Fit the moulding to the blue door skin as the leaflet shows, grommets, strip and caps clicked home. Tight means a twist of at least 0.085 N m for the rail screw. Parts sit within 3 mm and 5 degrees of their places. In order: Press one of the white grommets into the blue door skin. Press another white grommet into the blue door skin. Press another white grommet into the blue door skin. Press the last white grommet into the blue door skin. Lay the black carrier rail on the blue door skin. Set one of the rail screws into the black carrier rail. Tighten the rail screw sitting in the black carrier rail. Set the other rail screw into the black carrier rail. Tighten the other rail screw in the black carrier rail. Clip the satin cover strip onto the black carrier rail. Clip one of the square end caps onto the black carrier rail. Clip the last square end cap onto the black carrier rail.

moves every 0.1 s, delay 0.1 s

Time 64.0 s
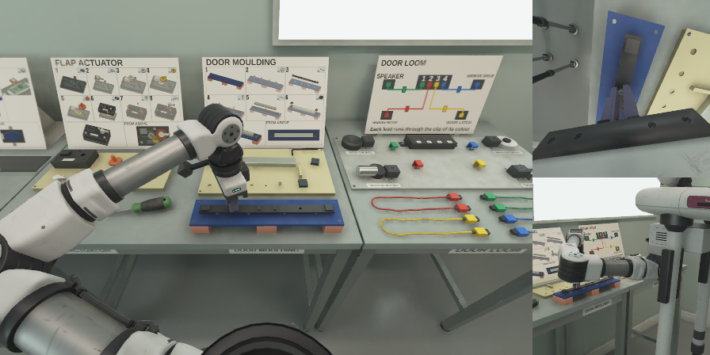C544 R482613346500600500467500594009e419567282 E500544

R500500500499560499500
R500500500500560500500
R500500500500560500500e500494499
R500500500500560500500e500490498
R500500500500560499500
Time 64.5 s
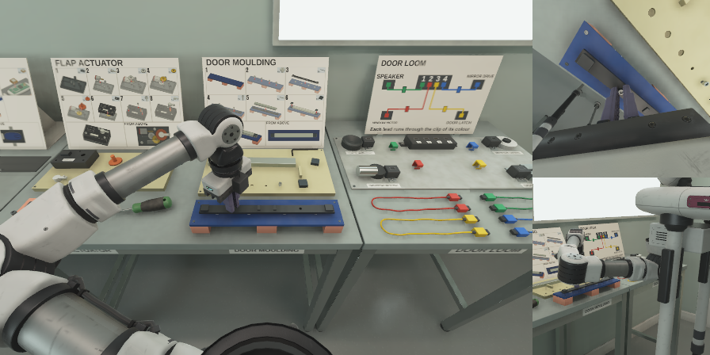C544 R482613346500600500565500576009e419567282 E500544

R500500500500561499500
R500500500500560500500
R500500500500560500500
R500500500500560500500
R500500500500548500500
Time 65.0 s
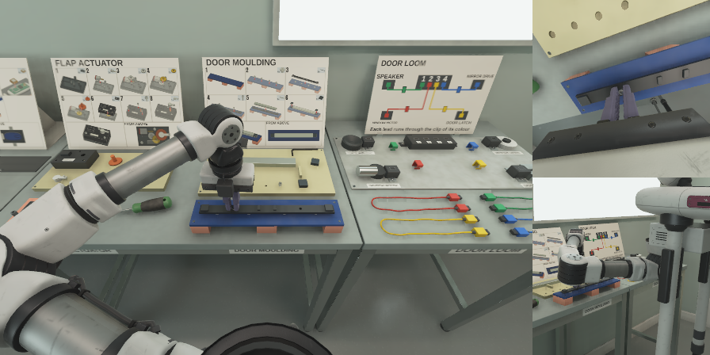C544 R482613347500600500598500483009e419569283 E500544

R500500500500526500500
hold
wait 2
R500500500500500500510
R500500500500500500507
hold
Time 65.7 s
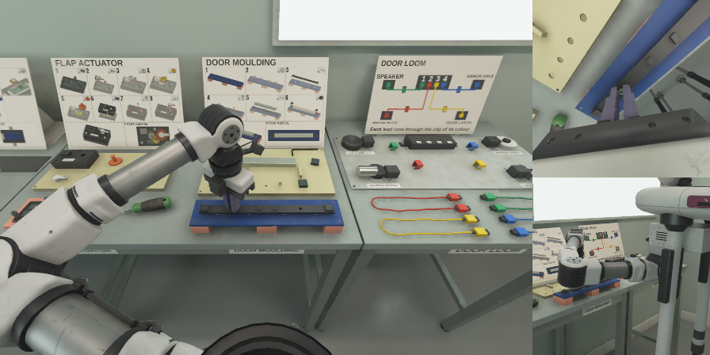C544 R482613347500600500582500442009e419571283 E500544

hold
hold
hold
R500500500500487500500
R500500500500465500500
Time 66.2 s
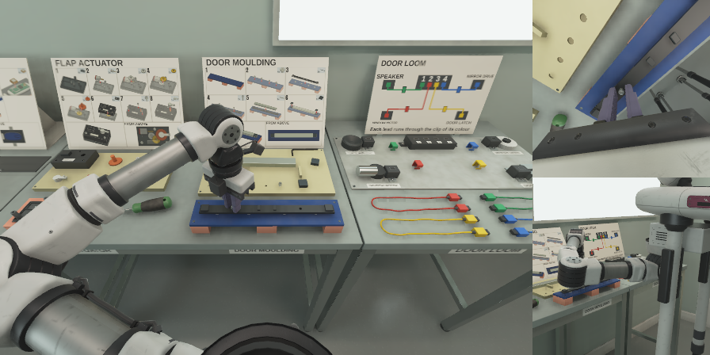C544 R482613347500600500582500443016e419571283 E500544

R500500500500448500500
R500500500500441500500
R500500500500440500500
R499500500500440500500
R500500500500440500500
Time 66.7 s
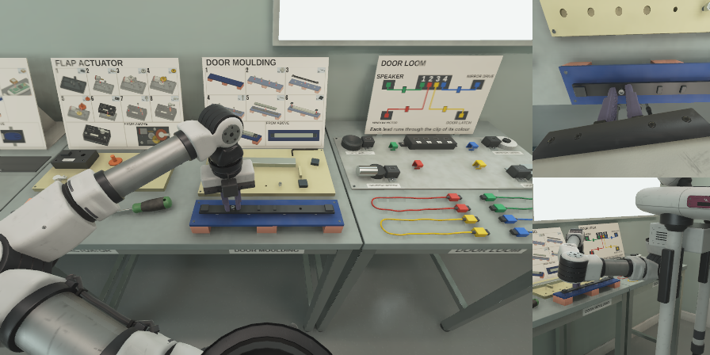C544 R482613347500600500595500530016e419567282 E500544

R500500500500440500500
R501500500500440500500
R500500500500440501500
R500500500500440501500
R500500500500440500500
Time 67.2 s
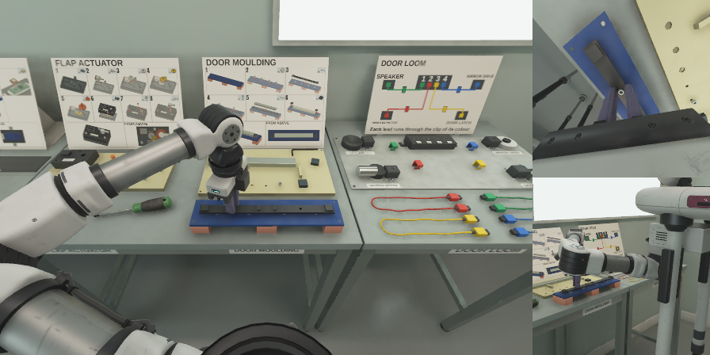C544 R482613347500600500522500598016e420561281 E500544

R500500500500440500500
R500500500500440500500e502489498
R500500500500440501500
R500500500500439501500
R500499500501439501500
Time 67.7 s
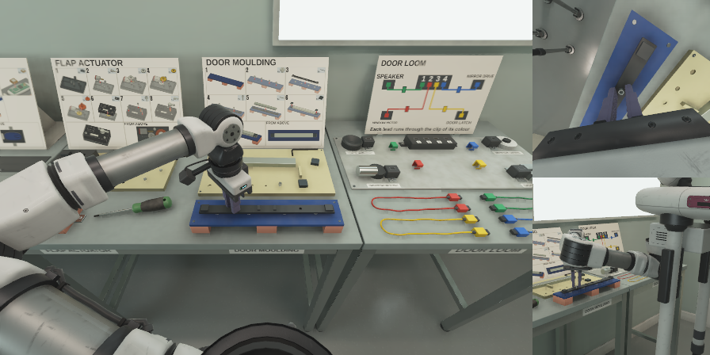C544 R482613347500600500427500568016e421554280 E500544

R500499500501440500500
R500500500500440500500
R500501500500440500500e502491498
R500500500500440501500e500501501
R500500500500440501500
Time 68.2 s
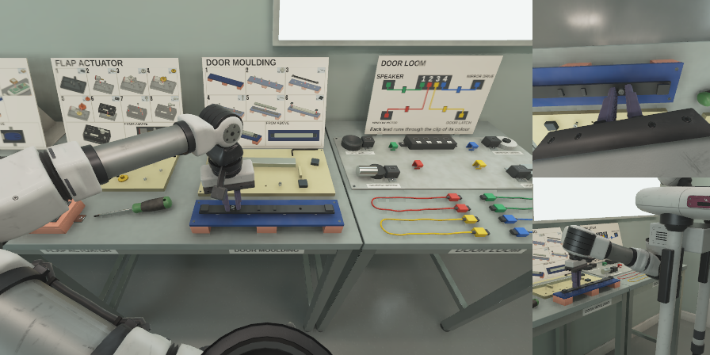C544 R482613347500600500404500471016e423545278 E500544

R500500500500440500500e500501500
R500500500500440500500e499501499
R500500500500440501500e500499500
R500500500500440501500e500502501
R501500500500440501500e500500500
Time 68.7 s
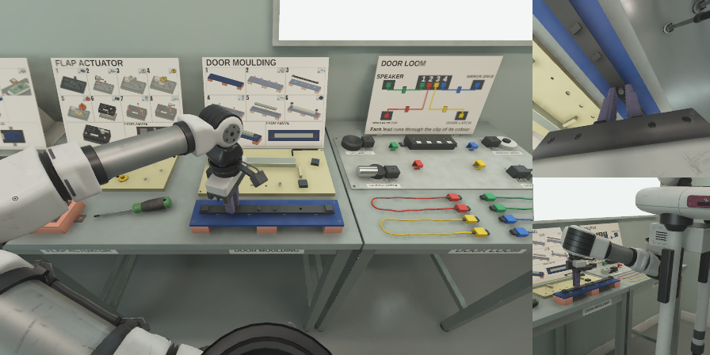C544 R482613347500600500476500403016e423546278 E500544

R500500500500440500500
R500500500500452501500
R500500500500474501500
hold
R500500500
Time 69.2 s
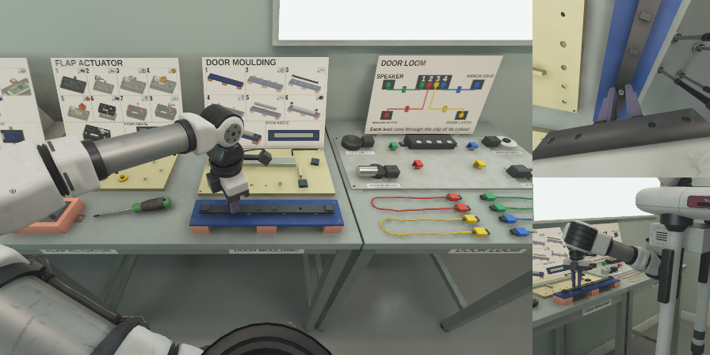C544 R482613347500600500549500413016e424542278 E500544

R500500499500501499484
hold
R500500500500500500500
hold
hold
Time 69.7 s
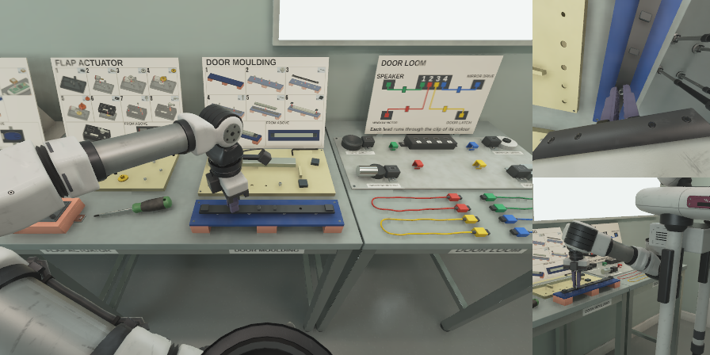C544 R482613346500600500549500413009e424542278 E500544

hold
R500500500500513500500
R500500500500535500500
R500500500500552499500
R500500500500559499500e493522503
R500500500500560499500
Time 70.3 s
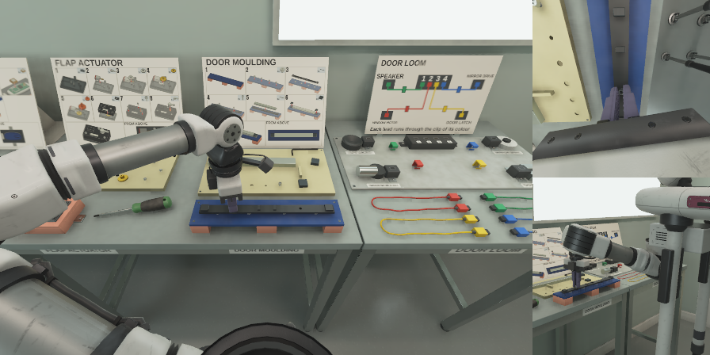C544 R482613346500600500511500401009e423545278 E500544

R500500500500560500500
R500500500500560500500
R500500500500560499500
R500500500500560499500
R500500500500560499500
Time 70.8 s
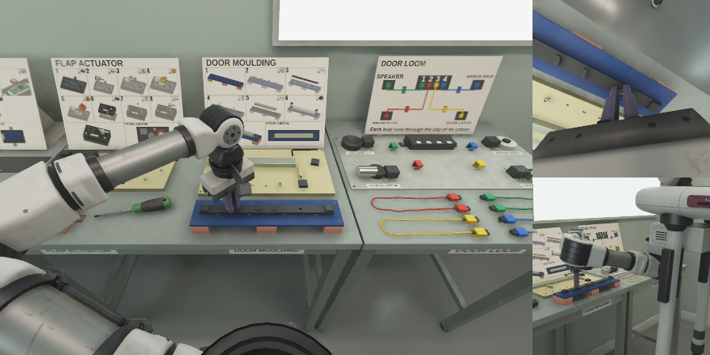C544 R482614346500600500420500441009e420555280 E500544

R500500500500560499500e498517503
R500500500500560499500
R500500500500560499500
R500500500500560500500
R500500500500560500500
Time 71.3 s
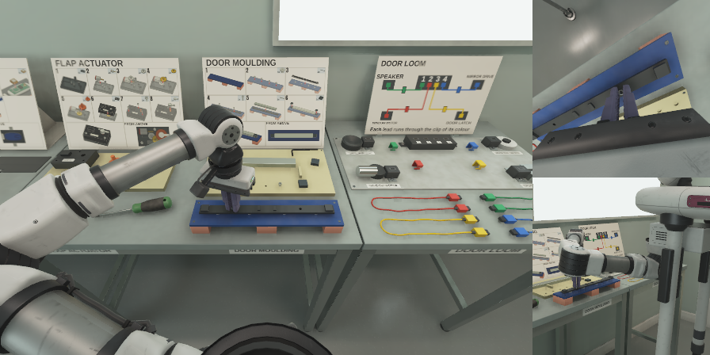C544 R482614346500600500408500539009e419562281 E500544

R500500500500560499500
R500500500500560499500
R500500500500560499500e500507501
R500500500500560500500e501494500
R500500500500560500500
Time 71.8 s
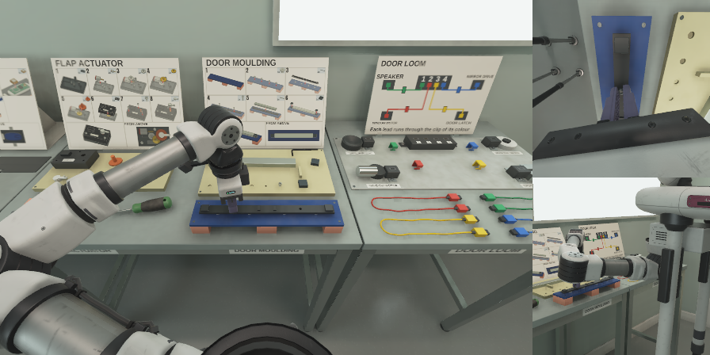C544 R482614346500600500487500599009e419567282 E500544

R500500500500560500500
R500500500499561500500
R500500500499561500500e500496500
R500500500500560499500e501492499
R500500500500560499500
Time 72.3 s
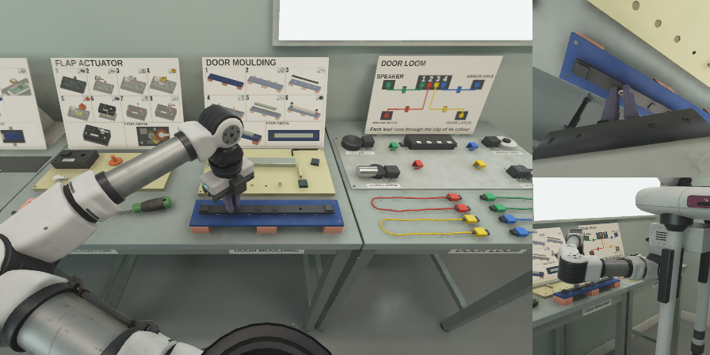C544 R482614346500600500579500561009e419567282 E500544

R500500500500560500500
R500500500500560500500
R500500500500560500500
R500500500500548500500
R500500500500525500500
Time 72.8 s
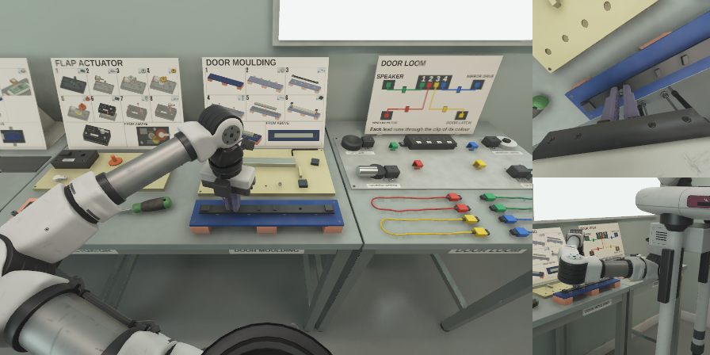C544 R482614347500600500593500462009e419569283 E500544

R500500500500507500500
hold
hold
R500500500500500500510
R500500500500500500507
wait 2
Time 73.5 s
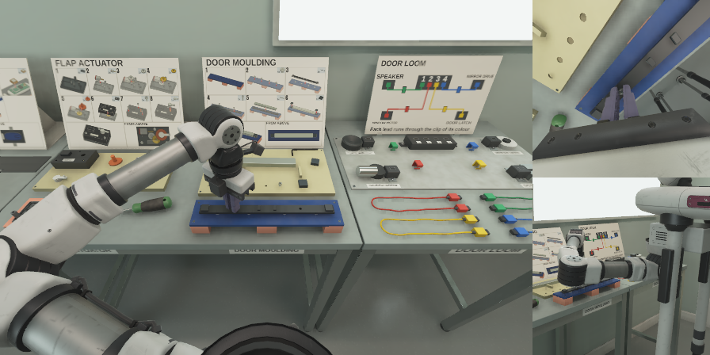C544 R482614347500600500582500443013e419570283 E500544

hold
hold
R500500500500488500500
R500500500500466500500
R500500500500448500500
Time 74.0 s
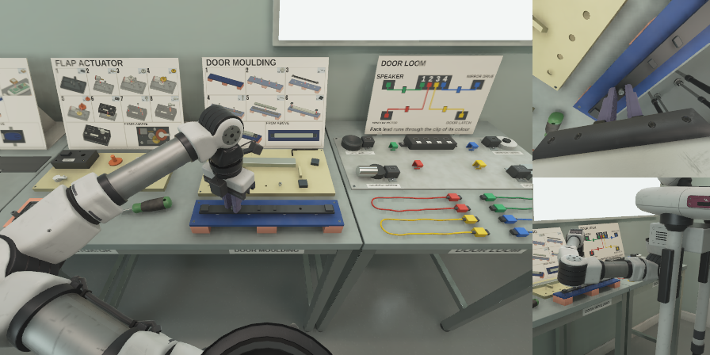C544 R482614347500600500588500452016e419570283 E500544

R499500500500441500500
R499499500500440500500
R500499500500439500500
R501500500500440501500
R501500500500440501500
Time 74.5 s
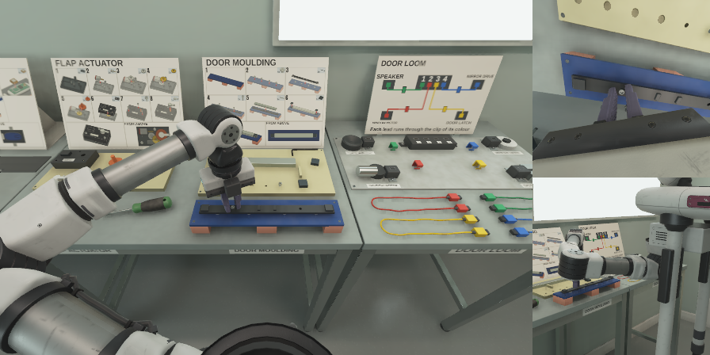C544 R482613347500600500587500550016e419565281 E500544

R500500500500440500500
R500500500500440500500
R500500500500440500500
R500500500500440501500
R500500500500440501500e501488497
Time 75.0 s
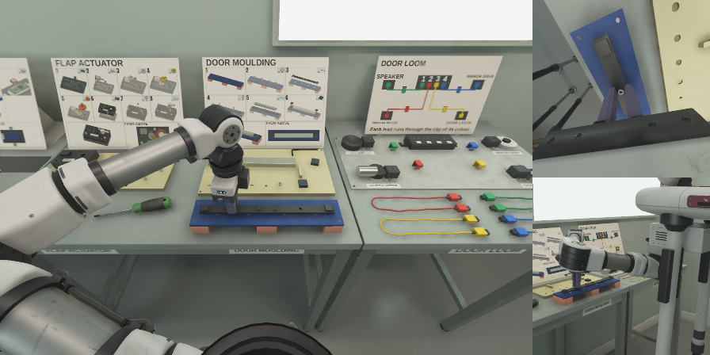C544 R482614347500600500501500600016e420558281 E500544

R500500500500440500500
R500500500501440500500
R500500500501440501500
R500500499500440501500
R500500500500440500500
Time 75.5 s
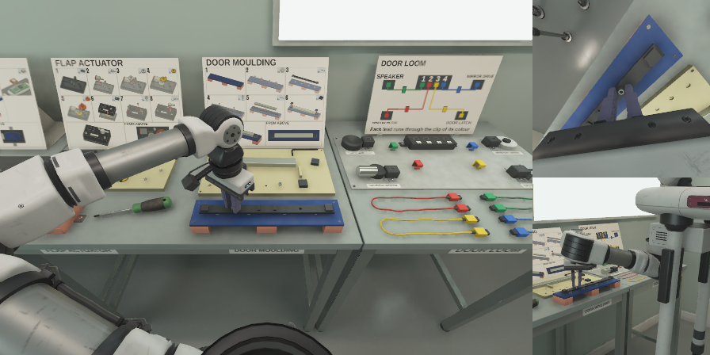C544 R482614347500600500415500552016e421550279 E500544

R500500500500440500500e502491498
R500499500500440500500e500501500
R500500500500440501500
R500500500500440501500e500502501
R500500500500440501500e499502500
